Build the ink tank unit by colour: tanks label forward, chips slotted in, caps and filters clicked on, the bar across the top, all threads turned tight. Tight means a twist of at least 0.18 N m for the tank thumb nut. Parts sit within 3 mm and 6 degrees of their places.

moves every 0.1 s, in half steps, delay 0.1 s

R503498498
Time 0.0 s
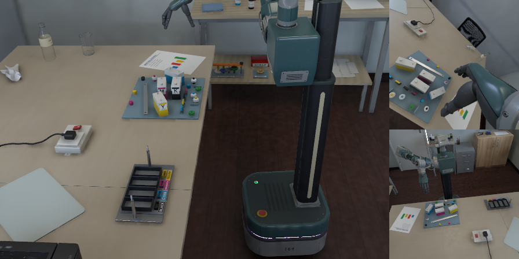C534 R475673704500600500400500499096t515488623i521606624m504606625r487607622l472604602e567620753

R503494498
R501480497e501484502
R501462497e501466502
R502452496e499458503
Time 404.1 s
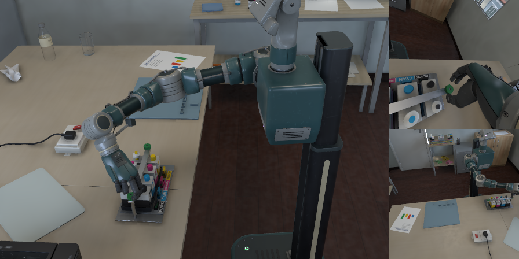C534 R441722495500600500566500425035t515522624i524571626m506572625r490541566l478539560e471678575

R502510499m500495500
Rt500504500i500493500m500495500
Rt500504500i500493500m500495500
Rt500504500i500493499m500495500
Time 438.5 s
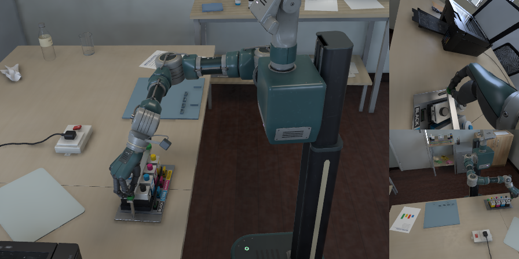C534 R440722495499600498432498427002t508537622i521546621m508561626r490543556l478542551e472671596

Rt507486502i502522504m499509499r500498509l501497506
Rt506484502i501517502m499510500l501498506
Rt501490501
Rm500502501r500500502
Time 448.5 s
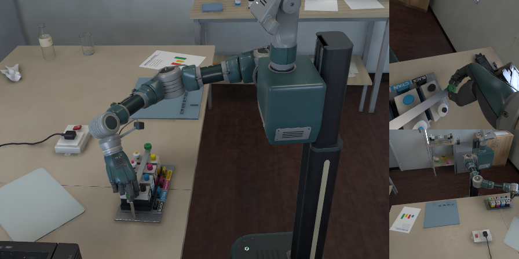C534 R440724496500600501543501410017t512529624i524559625m506563625r490540561l479539555e471678583

R501498497497568499500t508524492i498490497m500486494r500501497l500500498e503490554
R501498497497566499500t510525491i498490496m499485493l500501498
R501498497498550501500t512525491r500501498
R499498498500534500500t514524491r500501498l500501499
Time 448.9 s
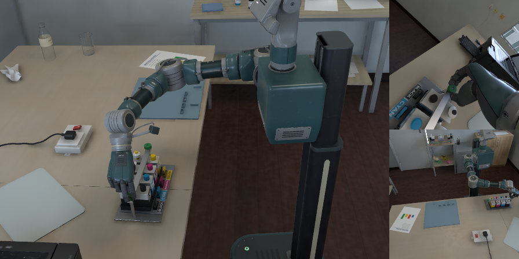C534 R440724496500600500498500400014t507531623i524557624m507563625r490541558l479540553e472676594

R501500497500494500500t516524491i497493497m499484493l500501499
R501500497t518524492r499501499
R501500497500492500500
hold
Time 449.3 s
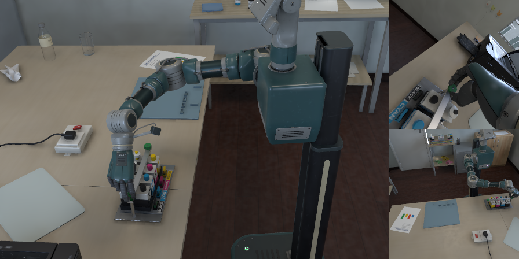C534 R440724496500600500498500400015t509530623i524557625m506563625r490542556l478542551e472676595

Rt518525491i498491497r500501499l500501499
Rt514519494i498493498m499488495
Rt505507499i499498499m500496499l501500500
Rt499500500i500501500m500501500r500499501l500499501
Rt499499500i500502500
Rt500499500i500502500m500502500
Rt501498500i499502500m500502500
Rt502495500i500507500m500505500r500500501l501500501
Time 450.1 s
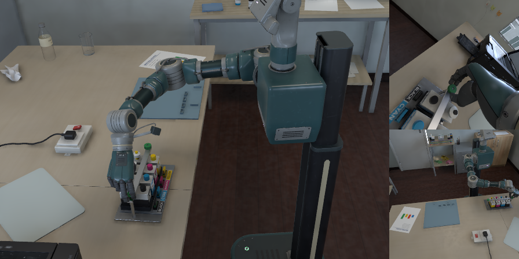C534 R440724496500600500498500400020t507528623i525560625m506565626r490541557l478541552e472676595

Rt506492500i500511500m500506499r500500503l501498503
Rt506495500i499510500r500499504l501499505
Rt505499501i499505501
R503496498r500499505l501499503
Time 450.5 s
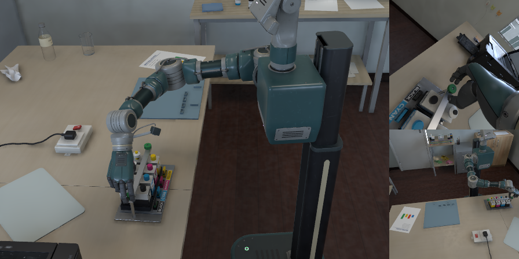C534 R440724496500600500498500400034t512521623i524570625m506571625r490541560l479539555e472676595

R503476498l500499502
R503450498r500501503l500500502
R508430498r500500502
R517424497l500500501e496454500
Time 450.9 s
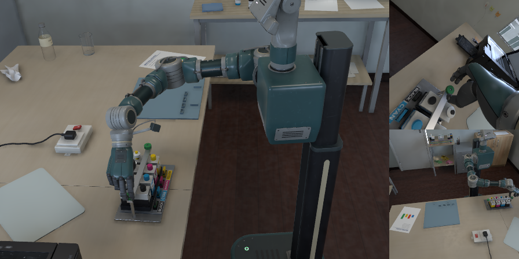C534 R440719496500600500498500400034t514522624i523571626m506572625r490540565l479539558e472674595

R536432495e498460504
R553446493e500468507
R556462493
R545474495
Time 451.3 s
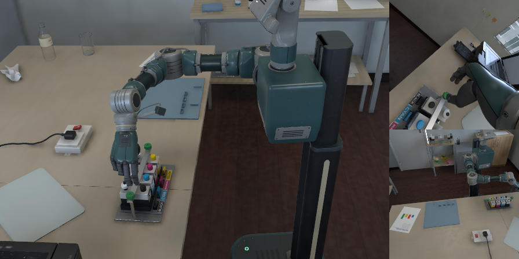C534 R447705495500600500498500400034t514522624i523571626m506572625r490540566l478539559e471665596

R526486497
hold
hold
hold
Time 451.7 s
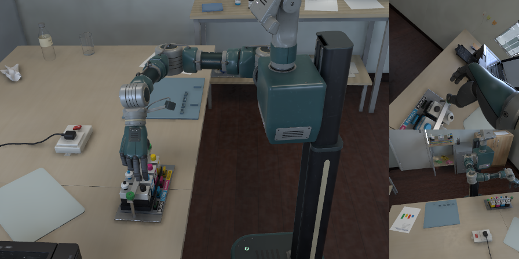C534 R453702495500600500498500400034t514522624i523571626m506572625r490540566l478539559e471663598

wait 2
R502500496
hold
R502500496
hold
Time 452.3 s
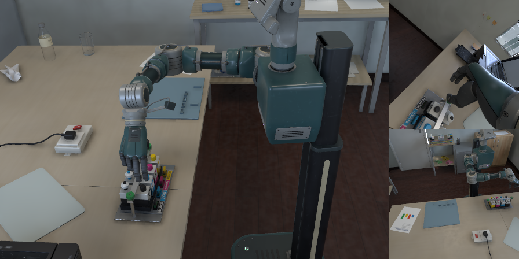C534 R453702494500600500498500400034t514522624i523571626m506572625r490540566l478539559e471663597

hold
hold
hold
hold
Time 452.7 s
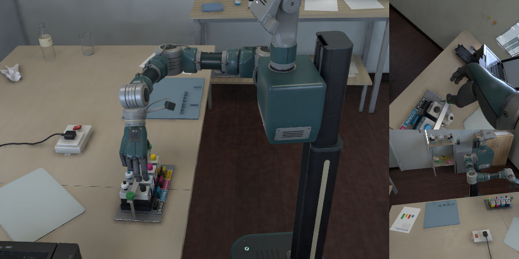C534 R453702494500600500498500400034t514522624i523571626m506572625r490540566l478539559e471663597

hold
hold
hold
hold
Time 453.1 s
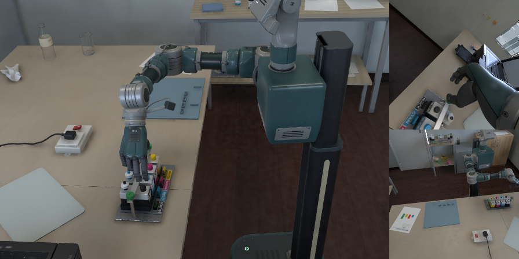C534 R453702494500600500498500400034t514522624i523571626m506572625r490540566l478539559e471663597

done
